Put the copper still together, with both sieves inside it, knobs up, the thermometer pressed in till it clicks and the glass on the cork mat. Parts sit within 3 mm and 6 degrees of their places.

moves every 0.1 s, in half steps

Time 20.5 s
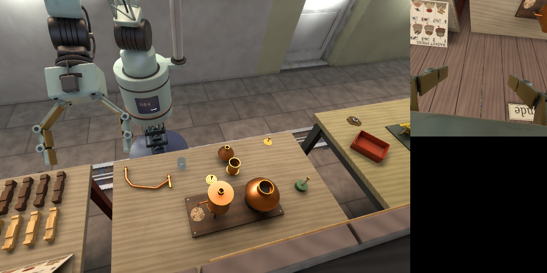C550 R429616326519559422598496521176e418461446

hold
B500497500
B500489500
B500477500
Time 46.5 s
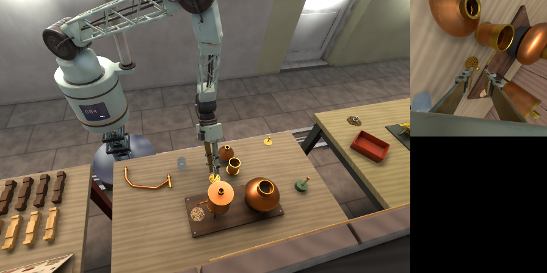C550 R522733388515580441549443435030e498549442

R502496498523526481500
R502496500523526481500
R502494498521526481500
R500494498521526481500
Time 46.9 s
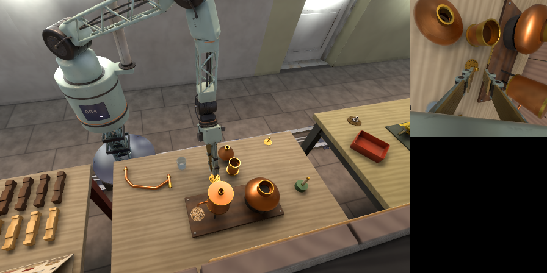C550 R523732388516585449530447421030e493544436

R500496496521526481500
R502496496521526481500
R502494498521526481500
R502496496521526481500
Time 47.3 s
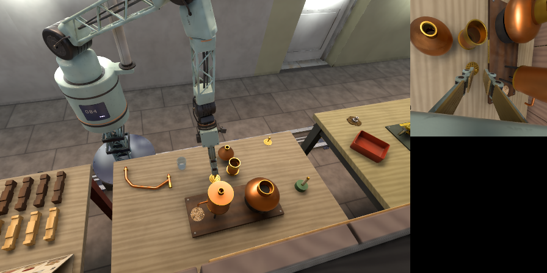C550 R523731387519589460503458409030e489540430

R502496496521526481500
R504496496521526481500
R504494496521526479500
R504494496521526479500
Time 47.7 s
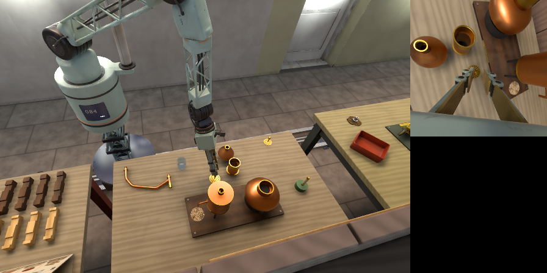C550 R523730387524591467482471406030e484537423

R502496496521526481514
R502496496521526481500
R502496494521526479500
R504494494521524479500
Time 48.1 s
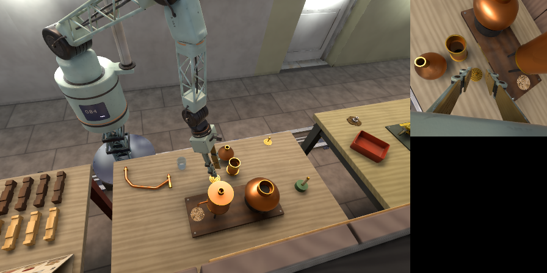C550 R524729386533591475458490410044e480536416

R504494494519522481500
R504496496511514487500
hold
hold
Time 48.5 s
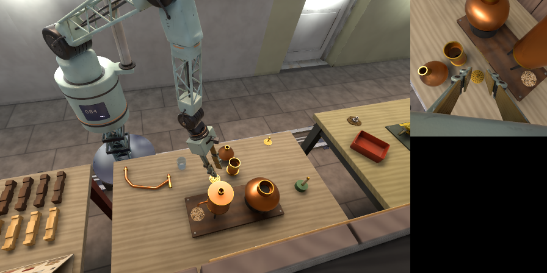C550 R524728385537590478451500413044e478535412

R500512500
R500524500
R500536498
R500540498
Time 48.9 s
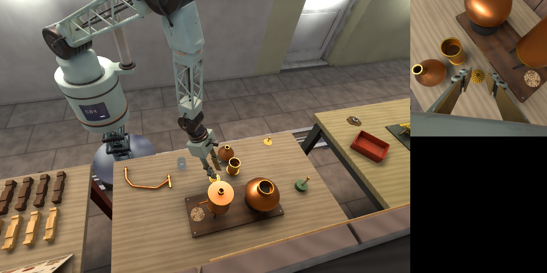C550 R524733385537590479451500413044e480540410

R500536500
R500528500500500500466
R500514500
hold
